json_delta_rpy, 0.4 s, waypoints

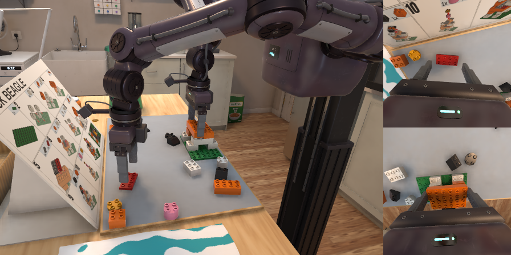R 383 -24 79, 0 0 -100, 0 -100 0, 94. L 601 139 54, 0 0 -100, -30 -95 0, 76. Base. Camera 614 698 410, -26 -87 -41, -96 27 5

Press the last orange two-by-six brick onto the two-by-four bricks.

{"right": {"position": {"x": -0.2, "y": 0.0, "z": -5.3}, "grip": 0.77}, "left": {"position": {"x": 0.0, "y": -0.1, "z": 0.0}}}
